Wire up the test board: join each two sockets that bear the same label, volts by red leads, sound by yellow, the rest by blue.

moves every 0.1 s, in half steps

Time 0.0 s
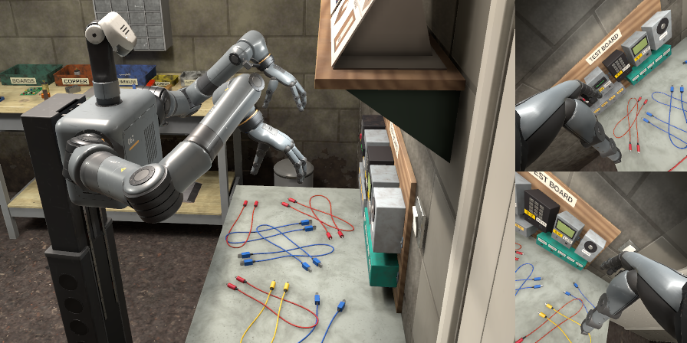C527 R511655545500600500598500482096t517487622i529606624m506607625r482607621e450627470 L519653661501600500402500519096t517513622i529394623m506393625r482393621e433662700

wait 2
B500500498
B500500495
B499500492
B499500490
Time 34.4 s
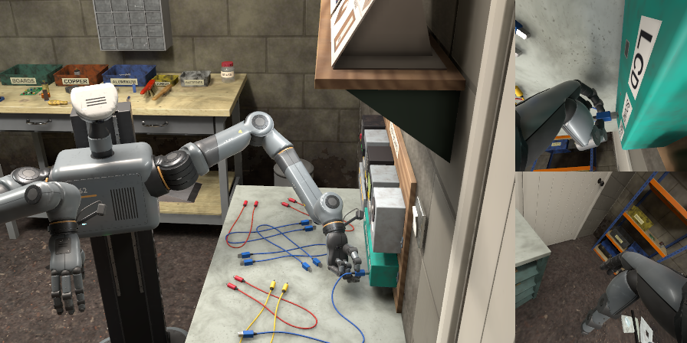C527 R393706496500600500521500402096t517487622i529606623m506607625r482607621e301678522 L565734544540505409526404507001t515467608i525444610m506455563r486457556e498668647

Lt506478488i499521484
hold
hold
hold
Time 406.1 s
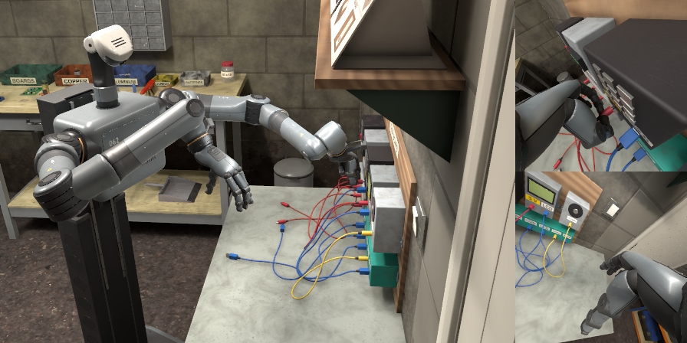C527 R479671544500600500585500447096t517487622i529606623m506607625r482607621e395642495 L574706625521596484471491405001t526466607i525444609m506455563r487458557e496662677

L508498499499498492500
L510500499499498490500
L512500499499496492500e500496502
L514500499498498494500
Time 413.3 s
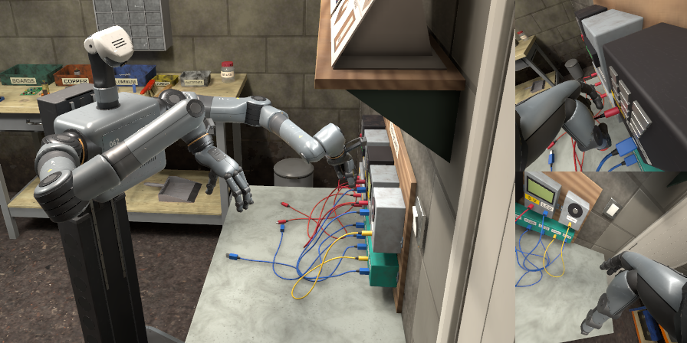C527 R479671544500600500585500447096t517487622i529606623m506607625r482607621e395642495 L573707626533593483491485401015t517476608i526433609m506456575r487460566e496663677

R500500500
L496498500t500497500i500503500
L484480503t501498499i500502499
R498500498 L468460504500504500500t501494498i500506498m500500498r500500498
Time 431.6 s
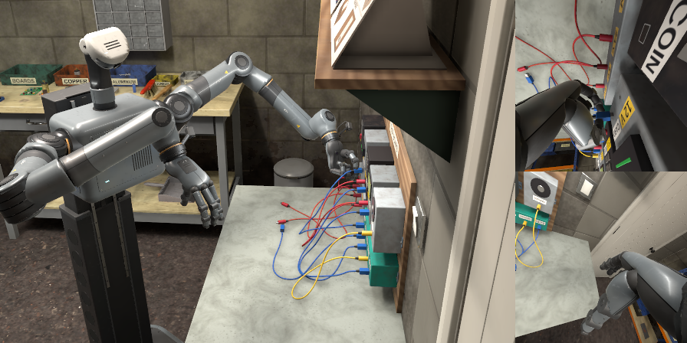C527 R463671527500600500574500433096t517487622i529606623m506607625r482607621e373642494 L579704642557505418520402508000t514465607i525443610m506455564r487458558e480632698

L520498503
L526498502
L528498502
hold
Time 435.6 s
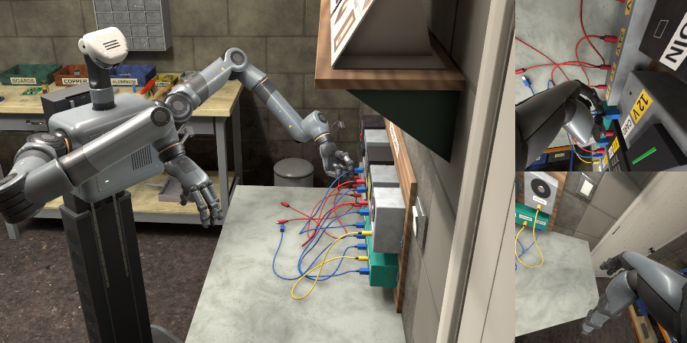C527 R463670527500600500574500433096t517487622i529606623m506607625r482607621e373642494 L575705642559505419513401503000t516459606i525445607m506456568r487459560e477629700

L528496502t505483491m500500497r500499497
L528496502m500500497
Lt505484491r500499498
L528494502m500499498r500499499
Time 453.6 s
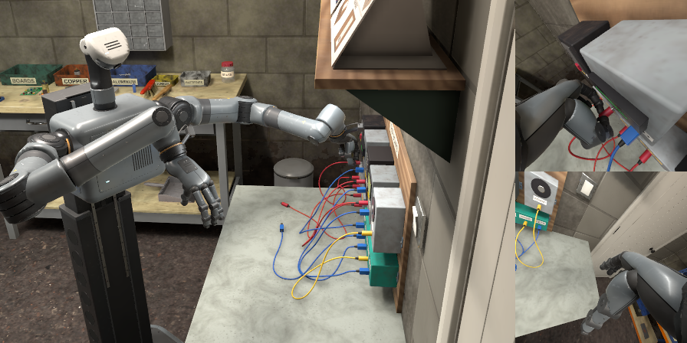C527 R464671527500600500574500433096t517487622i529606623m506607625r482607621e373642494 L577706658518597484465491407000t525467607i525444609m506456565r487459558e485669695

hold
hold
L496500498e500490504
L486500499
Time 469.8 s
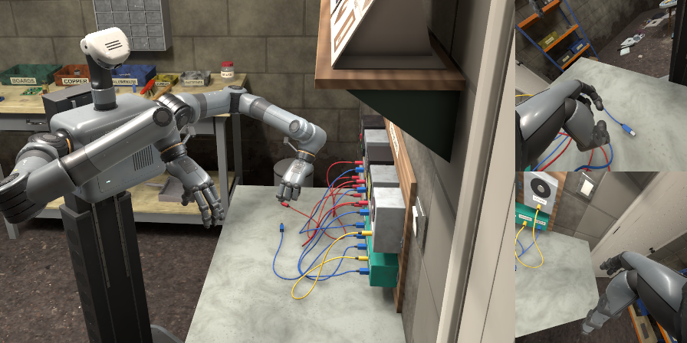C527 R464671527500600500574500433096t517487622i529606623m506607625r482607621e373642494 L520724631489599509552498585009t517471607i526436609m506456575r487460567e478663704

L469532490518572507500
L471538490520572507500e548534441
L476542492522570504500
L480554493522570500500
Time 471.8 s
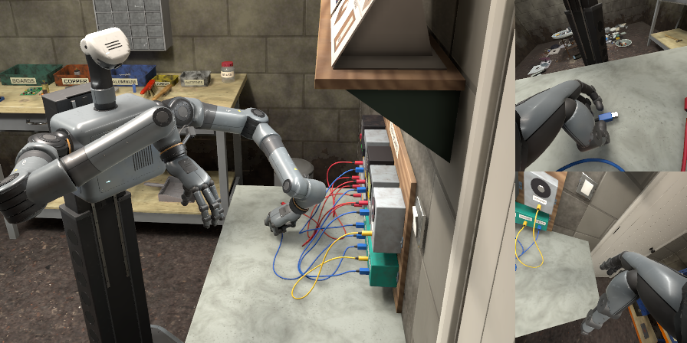C527 R464671527500600500574500433096t517487622i529606623m506607625r482607621e373642494 L517752632508591541598486513009t517471607i526436609m506456575r487460567e493677681

L500510502
R500500500 L500510500
L498508500
L500508500
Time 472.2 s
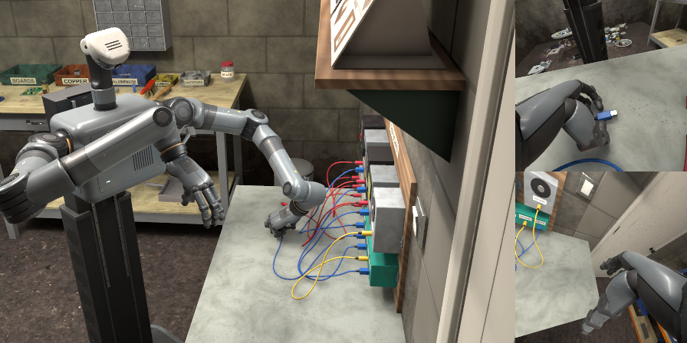C527 R464671527500600500574500433096t517487622i529606623m506607625r482607621e373642494 L517754632508591541598486512009t517471607i526436609m506456575r487460567e493678681

L500510500
L500510500
L500508500
L500500500
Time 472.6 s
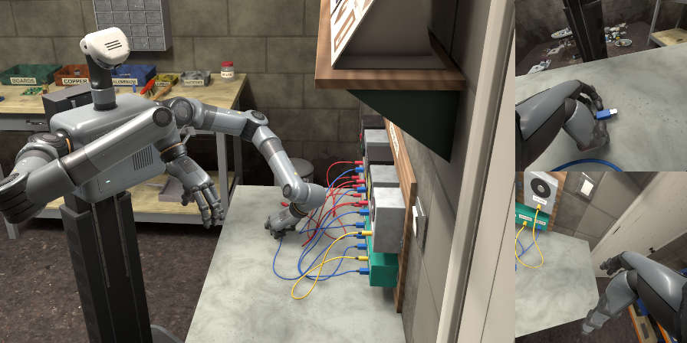C527 R464671527500600500574500433096t517487622i529606623m506607625r482607621e373642494 L516755632508591541598486512008t517471607i526436608m506456575r487460567e492678680

Li500500501
hold
hold
hold
hold
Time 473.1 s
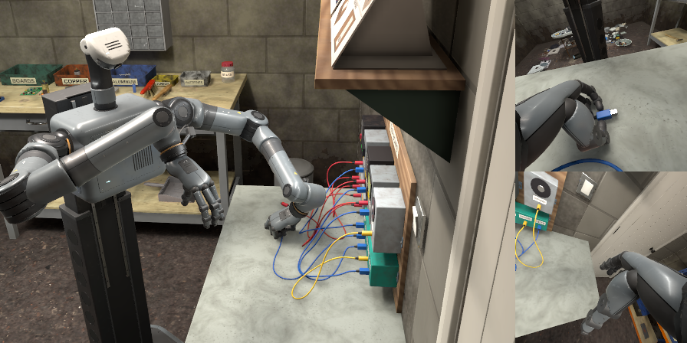C527 R464671527500600500574500433096t517487622i529606623m506607625r482607621e373642494 L516755632508591541598486512009t517471607i526436609m506456575r487460567e492678680

Lt500497500i500503500
Lt500495500i499505500
Lt500496500
Li499505500
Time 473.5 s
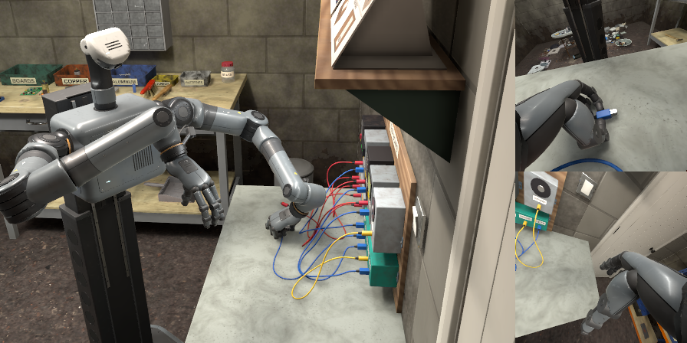C527 R464671527500600500574500433096t517487622i529606623m506607625r482607621e373642494 L517755632508591541598486512003t517468608i525440609m506456575r487460567e492678680

Lt500503500i500501500
Lt501494497i499508496m500500498r500500498
Lt502485492i499514491m500500497r500500497
Lt503483492i499515491m500500497r500500497
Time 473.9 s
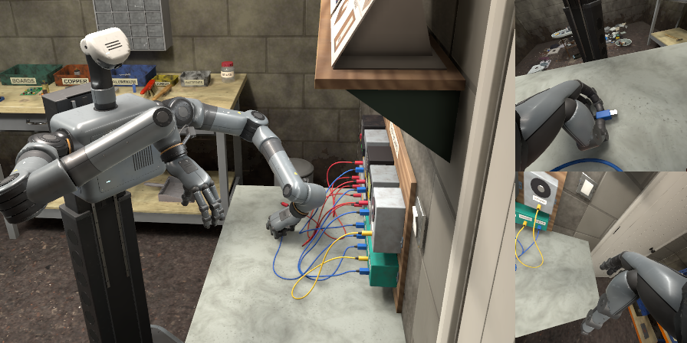C527 R464671527500600500574500433096t517487622i529606623m506607625r482607621e373642494 L517755632508591541598486512001t517467606i525443608m506456573r487460565e492678680

Lt502488495i499511494m500500497r500500497
Lt502492497i500508496m500500497r500500497
Lm500500497r500500497
L500500500m500500497r500500497
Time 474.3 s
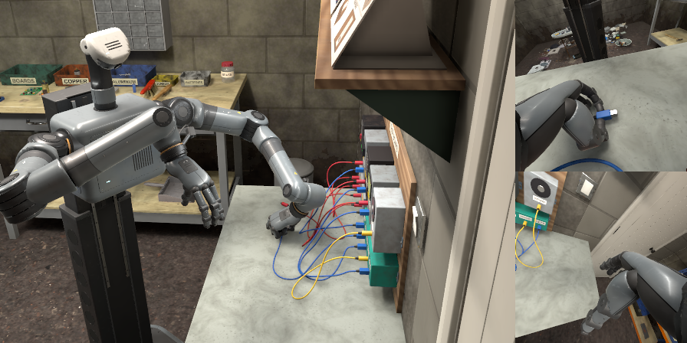C527 R464671527500600500574500433096t517487622i529606623m506607625r482607621e373642494 L517755632508591541598486512001t517467607i525443609m506456569r487460561e492678680

Lm500500497r500500497
hold
Lm500500497r500499498
hold
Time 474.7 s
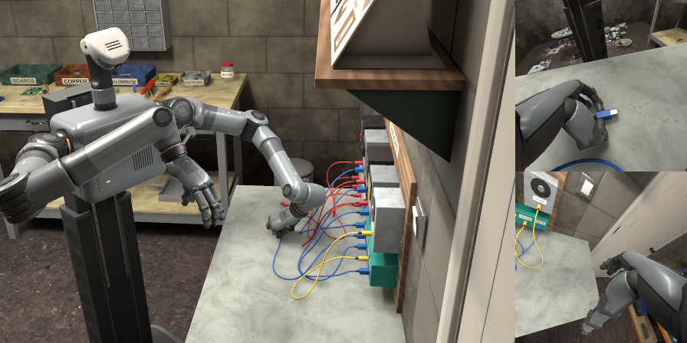C527 R464671527500600500574500433096t517487622i529606623m506607625r482607621e373642494 L517755632508591541598486512001t517467607i525443609m506456566r487459559e492678680

hold
L492470501m500499498r500499499
L488438499500500498500
L505414482497506480500t502491496i499509494r500499499
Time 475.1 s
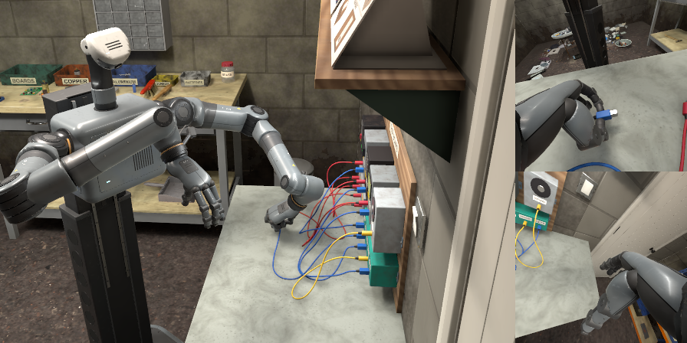C527 R464671527500600500574500433096t517487622i529606623m506607625r482607621e373642494 L515746632511591540598483512001t517467607i525443609m506455563r487458557e492675683

L527404464497512462500t502489495i499511493
L550406453496520446500i499511494r500499499
L564416452493526437500i499511493
L569420463489530433500t502491496i499509494
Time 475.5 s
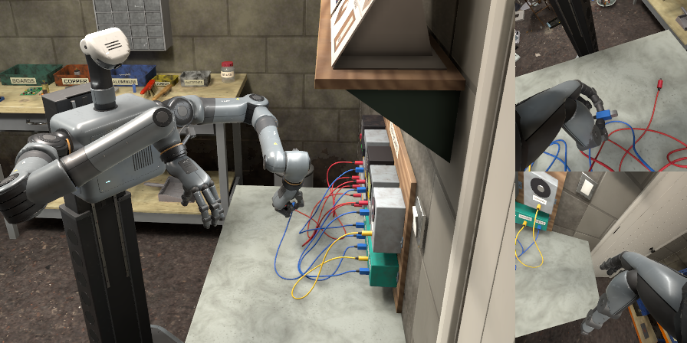C527 R464671527500600500574500433096t517487622i529606623m506607625r482607621e373642494 L528726621553579530583445499001t516467607i525443609m506455563r486457556e494665684

L570420479485534435500t502489495i499511493
L568418501480538438500t503487494i499513492
L565418519480540442500t503485493i499515491
L550438528481538455500t504483492i499516489
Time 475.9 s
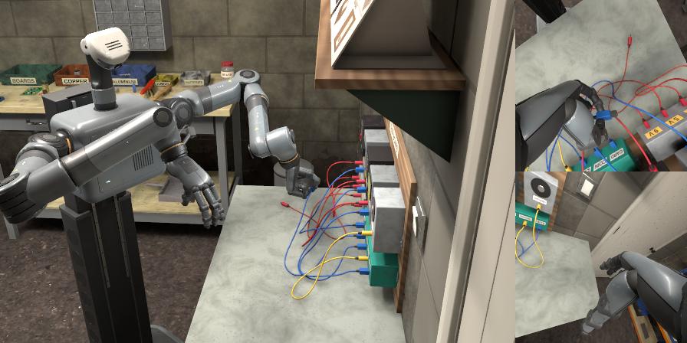C527 R464671527500600500574500433096t517487622i529606623m506607625r482607621e373642494 L544708621587549501549413491001t516467607i525443609m506455563r486457556e488646694

L536462527484534471500t504481490i499518487e432322503
L530472528486530477500e431346481
L533474537484528479500e429380481
L534470551481532481500e427408489
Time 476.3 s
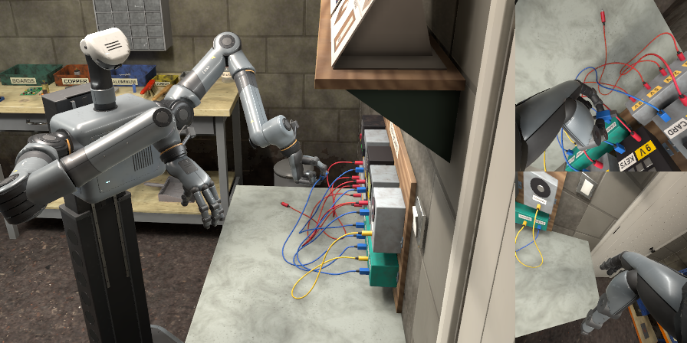C527 R464671527500600500574500433096t517487622i529606623m506607625r482607621e373642494 L551700627592531475530405492001t516466607i525443609m506455563r486457556e474614693

L535468567479538482500e429444507
L535466575479540484500e435488535
L532476587479542490500
L533484595478546492500e462532547
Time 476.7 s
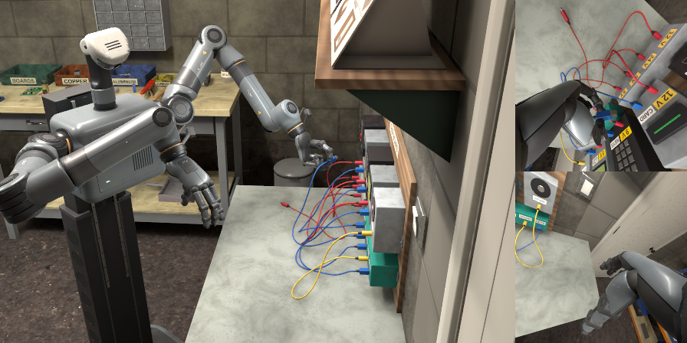C527 R464671527500600500574500433096t517487622i529606623m506607625r482607621e373642494 L558694642581517444520402500001t516466607i525443609m506455563r486457556e460609699

L533496603480548495500t505480490i499519487e490532529
L532516613480552497500e529540514
L527536618482552501500
L526550610484548505500
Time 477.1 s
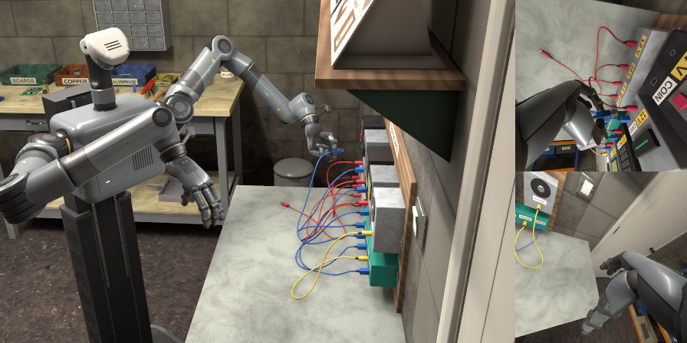C527 R464671527500600500574500433096t517487622i529606623m506607625r482607621e373642494 L564698666555506417520402506001t516466607i525443610m506455563r486457556e465618703

L527552594488540505500
L538536559492526503500
L550514526496512500500
L542500505
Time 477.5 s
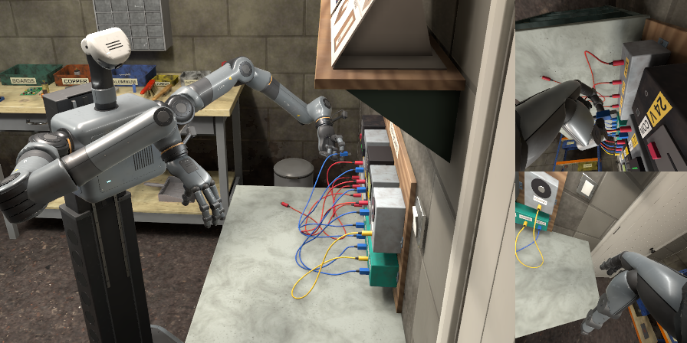C527 R464671527500600500574500433096t517487622i529606623m506607625r482607621e373642494 L572705676539503408524403507001t516466607i525443610m506455563r486457556e481635699

L522496500
L508496501t504482490i498518487
Lt503486493i499515491
L500500500t503491496i499511494m500500499r500500499
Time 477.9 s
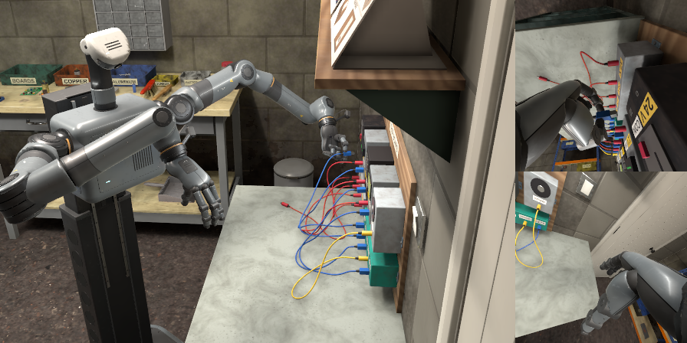C527 R464671527500600500574500433096t517487622i529606623m506607625r482607621e373642494 L574704676540503408523403507001t515466607i525443610m506455563r486457556e483637698

Li499510494
hold
L506498498502500500500m500500501r500500501
L512498499504502500500
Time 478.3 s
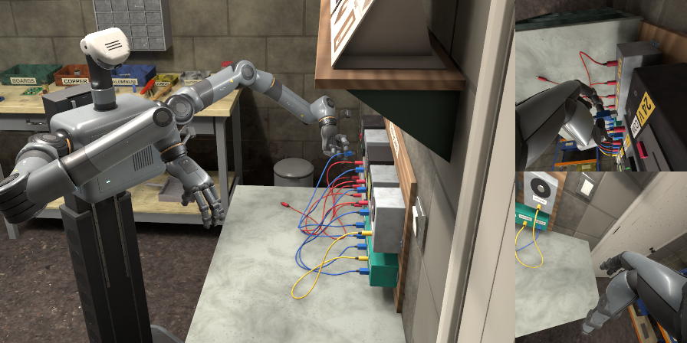C527 R464671527500600500574500433096t517487622i529606623m506607625r482607621e373642494 L575704676539504408523403506001t516466607i525443610m506455563r486457556e483638698

L514498499504502500500
L514498499504500500500
L514500499504500498500
L514498499504500498500
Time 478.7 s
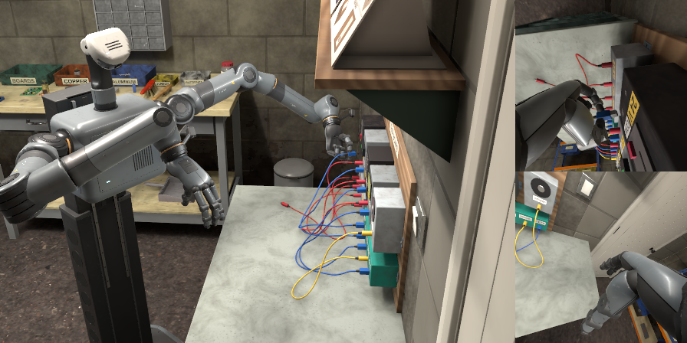C527 R464671527500600500574500433096t517487622i529606623m506607625r482607621e373642494 L578704676539506408523403503001t516466607i525443610m506455563r486457556e484640697

L512498499
L510500499
L508500499
L506500500
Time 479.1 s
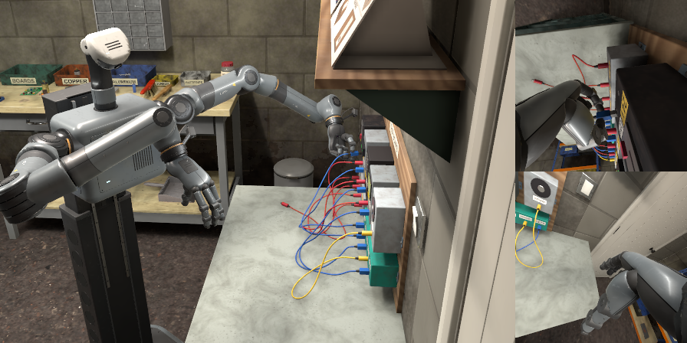C527 R464671527500600500574500433096t517487622i529606623m506607625r482607621e373642494 L580704675539507408523403502001t516466607i525443610m506455563r486457556e486642696

L504500500
L504500500
hold
Lt503489495i499512493
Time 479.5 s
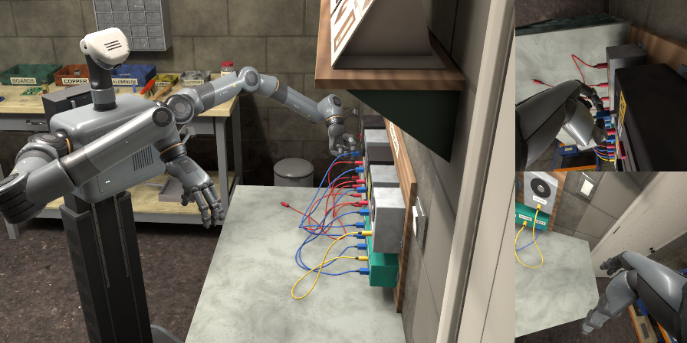C527 R464671527500600500574500433096t517487622i529606623m506607625r482607621e373642494 L580704675539507408523403502001t516466607i525443610m506455563r486457556e486643696

Lt503487493i499514491
Lt504485493i499516490
L502498500t504483491i499517488
Lt505481490i499519487
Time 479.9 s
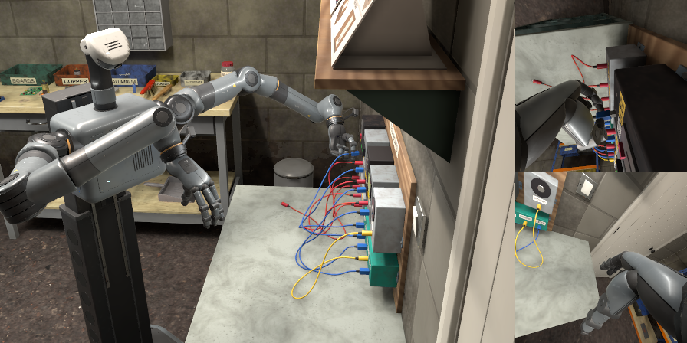C527 R464671527500600500574500433096t517487622i529606623m506607625r482607621e373642494 L581704676539507408523403502001t515466607i525443610m506455563r486457556e486643696

Lt505480489i499520486
hold
Lt505481490i499519487
Lt504485492i499516489
Lt504488494i499513491
Lt503490495i499512493
Lt503491496i499511494
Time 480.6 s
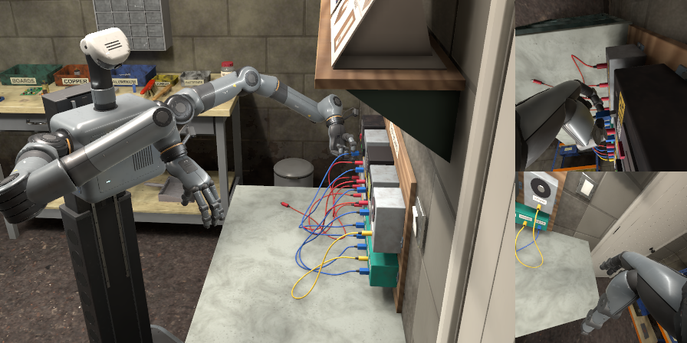C527 R464671527500600500574500433096t517487622i529606623m506607625r482607621e373642494 L581704676539507408523403502001t515466607i525443610m506455563r486457556e486643696

L502500502t503492496i499510494
L502500504t503493497i499509495
L502498506
L502498506i499508495
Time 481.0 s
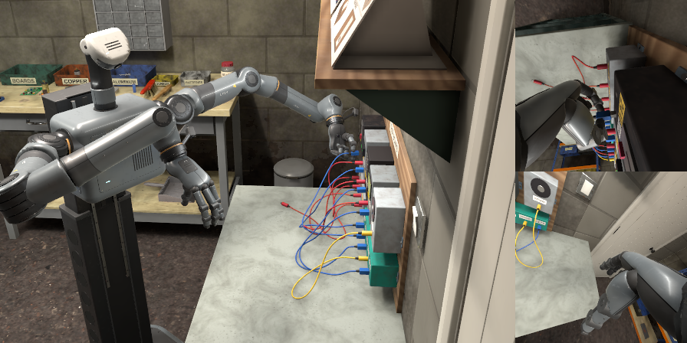C527 R464671527500600500574500433096t517487622i529606623m506607625r482607621e373642494 L581704676539507408523403502001t516466607i525443610m506455563r486457556e486643695

L502500506t502494497
L502500506
L504498504
L506498502
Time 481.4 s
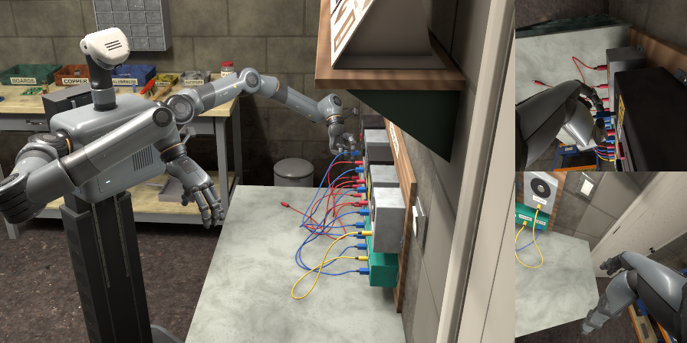C527 R464671527500600500574500433096t517487622i529606623m506607625r482607621e373642494 L581704677539507408523403502001t516466607i525443610m506455563r486457556e487644695

Li499508496
Lt502494498
hold
hold
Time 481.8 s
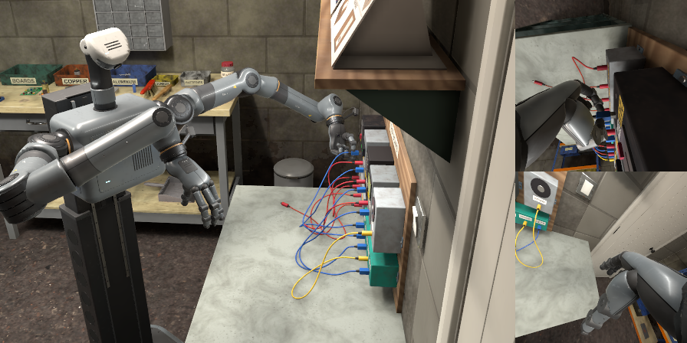C527 R464671527500600500574500433096t517487622i529606623m506607625r482607621e373642494 L581704677539507408523403502001t516466607i525443610m506455563r486457556e487644695

L508500501500486498500t502492497i499509495m500500501
L512500499500474496500t504486493i499515490r500501501
L512496499502472494500t505480490i498520486
L514496497502476494500
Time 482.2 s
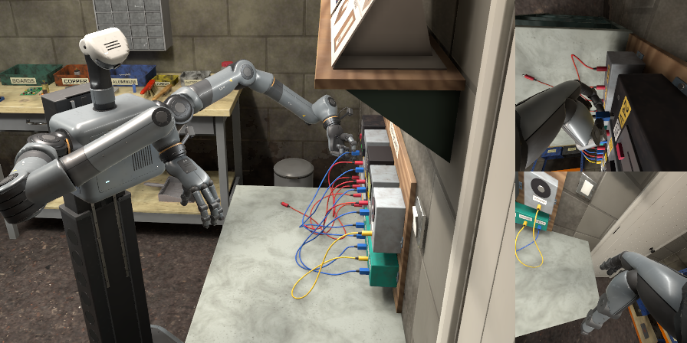C527 R463671527500600500574500433096t517487622i529606623m506607625r482607621e373642494 L582704677553506416520402505000t515465607i525442610m506455564r487458557e483638698

L518498499500486498500
L520498501500494498500t506480489m500500499r500499499
L522498502
L524498502
